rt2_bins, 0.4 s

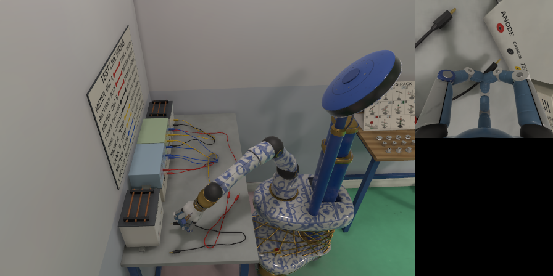R 601 328 43, 58 -2 -81, 37 -88 28, 0, tips 0 -8 133, 6 3 129, -7 6 133. Base. Camera 459 1096 1134, 1 -78 -63, -100 1 -3

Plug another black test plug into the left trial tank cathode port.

0 141 123 120 128 126 123 255 128 127 129 129 129 130 127 129 131 128 128 128
